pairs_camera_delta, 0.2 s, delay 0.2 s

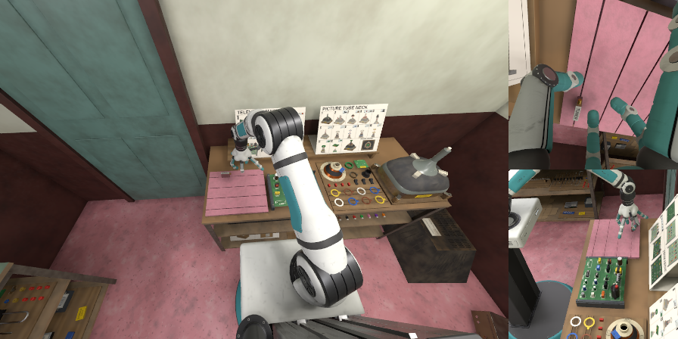R -67 -22 994, 0 61 79, -58 65 -50, 52, tips 0 -34 146, 113 -36 129, 20 28 147, -20 27 146, -108 -35 133. Base. Camera 909, 0 -61 -79

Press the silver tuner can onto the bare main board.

position x=-92 y=+14 z=+25 rotation rx=+0.4 ry=-19.2 rz=-24.8 grip=+1 thumb thumb_x=+0 thumb_y=+0 thumb_z=+0 index index_x=+0 index_y=+0 index_z=+0 middle middle_x=+1 middle_y=+0 middle_z=+0 ring ring_x=+0 ring_y=+0 ring_z=+0 little little_x=-4 little_y=-1 little_z=-4 | base forward=+0 left=+0 turn_left=+0.0
